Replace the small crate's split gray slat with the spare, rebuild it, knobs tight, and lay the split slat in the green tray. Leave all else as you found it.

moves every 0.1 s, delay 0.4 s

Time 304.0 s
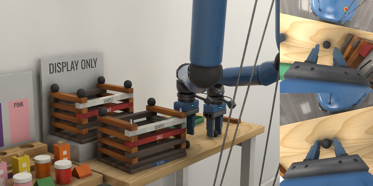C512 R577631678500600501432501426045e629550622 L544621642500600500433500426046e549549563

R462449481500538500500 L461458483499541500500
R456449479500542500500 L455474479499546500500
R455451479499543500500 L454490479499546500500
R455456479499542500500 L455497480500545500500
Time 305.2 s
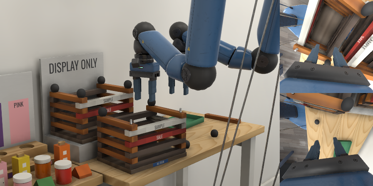C512 R536584658501600500413501550045e608549634 L504583624500600500418500558046e543549559

R479500490499532501500 L466496485500545501500
R486500493500523500500 L472498488500541501500
R494499496500512500500 L480503491500532501500
R498499499500505500500 L488505494500522501500
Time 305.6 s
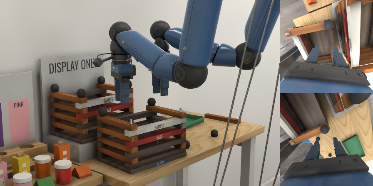C512 R519583650500600500460500592045e594546634 L484582615501600500474500597046e538549561

L495503497500511500500
hold
L500500500
hold
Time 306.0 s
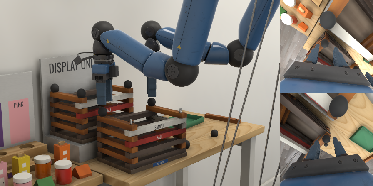C512 R512583647500600500494500600045e589544634 L472582610500600500533499594046e532547563

hold
R500503500 L501503500
R501507500 L501507500
R501512500 L501512500
R501515500 L501515500
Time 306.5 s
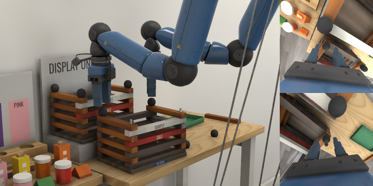C512 R512583647500600500495500600045e589543634 L470583609501600500542499591046e531547563

R501515500 L500514500
R500511500500500501460 L500511500500500500460
R500507500500500501460 L500506500500500500460
R500503499500500500460 L500503500500500501460
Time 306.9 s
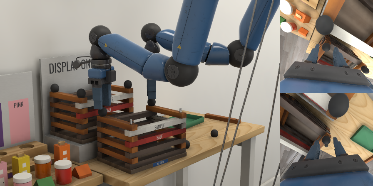C512 R512586647500600500495500600045e589544634 L470586609501600500542500591046e532547562

hold
R500499500500500500463 L501500500500500500465
L501499500
hold
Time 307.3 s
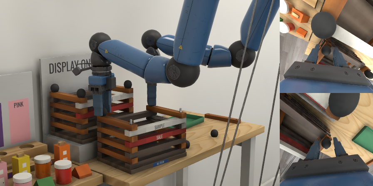C512 R512591647500600500495500600045e591544634 L470591609501600500542500591046e533548562

hold
hold
hold
hold
hold
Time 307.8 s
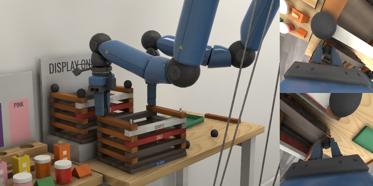C512 R512592647500600500495500600028e591544634 L470592609500600500542500591028e533548562

R500498500
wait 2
R500498500500485500500 L501499500500486500500
R500498500500469500500 L501499500500469500500
R500498500500455500500 L501499500500455500500
R500498500500446500500 L501499500500446500500
R500498500500442500500 L501499500500442500500
R500498500500442500500 L501499500500441500500
R500498500500442500500 L501499500500441500500
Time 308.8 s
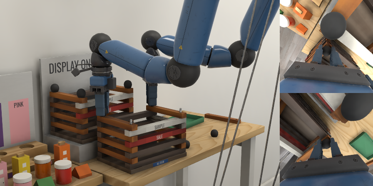C512 R512592647500600500480500598028e591544634 L470592609500600500528500596028e533548561

R500498500500441500500 L501499501500441500500
R500498500500441500500 L501499501500441500500
R500498500500442500500 L500499501500442500500
R500498500500442500500 L500499501500442500500
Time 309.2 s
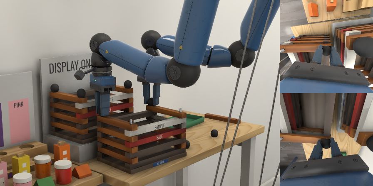C512 R512592647500600500410500544028e590544634 L470592609500600500441500581028e533548561

R500498500500441500500 L500499501500441500500
R500498500500441500500 L500499501500441500500
R500498500500442500500 L500499500500442500500
R500498500500442500500 L500499500500442500500
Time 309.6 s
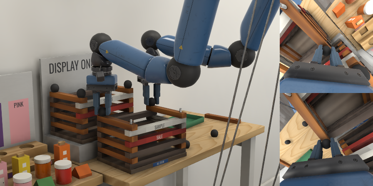C512 R512592647500600500409500458028e590544634 L470592609500600500400500505028e533548561

R500498500500442500500 L500499500500441500500
R500498500500442500500 L500499500500441500500
R500498500500442500500 L500499500500442500500
R500498499500441500500 L500499500500442500500
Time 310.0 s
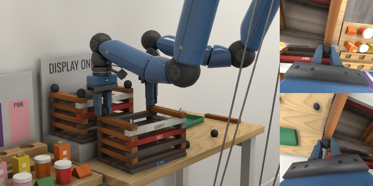C512 R512592647500600500476500403028e590544634 L470591609500600500433500425028e533548562

R501498499500441500500 L500499500500442501500
R501498499500442500500 L500499500500442501500
R501498499500442500500 L500499500500442500500
R500498499500441500500 L500499500500441500500
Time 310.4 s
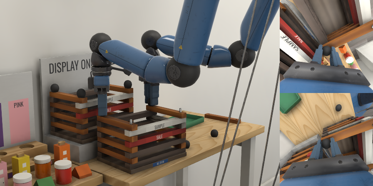C512 R512592647500600500550500414028e590544634 L470591609500600500505500400028e533548562

R500498499500441500500 L500499500500441500500
R500498499500442500500 L500499499500442500500
R500498499500444500500 L500499499500443500500
R501498499500452500500 L501499500500451500500
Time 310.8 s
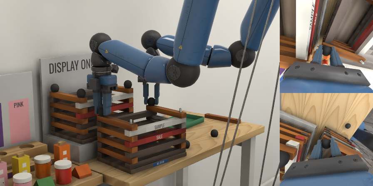C512 R512591647500600500600500496028e591544634 L470591609500600500586500450028e533548562

R501498499500463500510 L501499500500464500510
R501498499500485500500 L501499500500486500500
R500498499500507500500 L501499499500507500500
R500498500500527500500 L501499499500527500500
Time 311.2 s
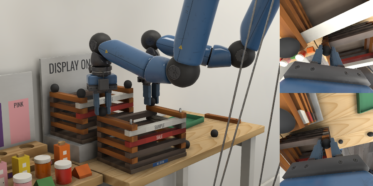C512 R512591647500600500567500574028e590544634 L470591609500600500594500535028e533548562

R500498500500542500500 L500500499500541500500
R501499499500551500500 L500500500500551500500
R500500500500556500500 L500500500500557500500
R500501500500558500500 L500500500500558500500
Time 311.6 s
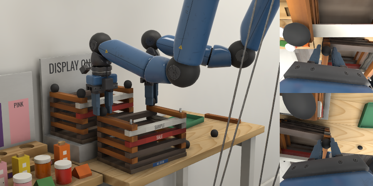C512 R512591647500600500546500589028e590544634 L470591609500600500582500557038e533548562

R501500500500559500500 L500500500500558500500
R501500500500559500500 L500499500500559500500
R500500500500559500500 L500499500500559500500
R500500500500559500500 L500499500500559500500
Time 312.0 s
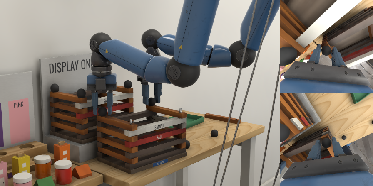C512 R512591646500600500594500535038e590544634 L470591609500600500599500487038e533548562

R500499500500558500500 L500500500500559500500
R500499500500559500500 L500500500500559500500
R500500500500559500500 L501500500500558500500
R501500500499559500500 L501500499500558500500
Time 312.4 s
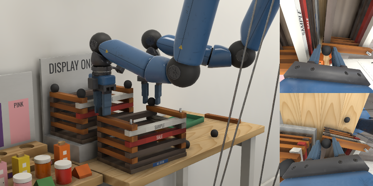C512 R512591647500600500586501449038e591544634 L470591609500600500552500415038e533548562

R501499500499558500500 L500500499500559500500
R500499500500559500500 L500499500500559500500
R500500500500559500500 L500499500500558500500
R500500500500559500500 L500500500500559500500
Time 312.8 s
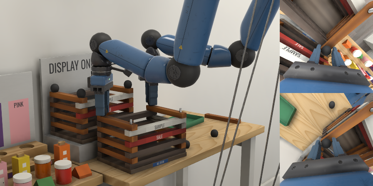C512 R512591647500600501524501403038e590544634 L470591609500600500477500403038e533548562

R500500500500559500500 L500500500500559500500
R500500500500558500500 L500499500500559500500
R500500499500558500500 L500499500500559500500
R500499500500559500500 L501500500500559500500
